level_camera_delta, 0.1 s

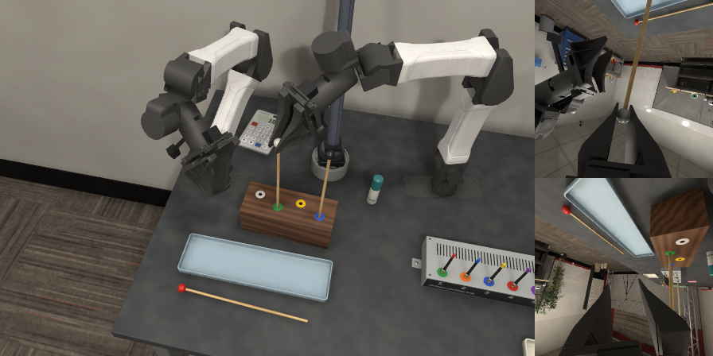R -109 789 586, 52 62 -59, 58 26 77, 46. L 20 672 602, -76 32 -56, 60 2 -80, 18. Camera 979, 0 79 61, 100 0 0

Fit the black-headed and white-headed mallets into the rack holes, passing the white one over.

R500500500 L501506500501500499490
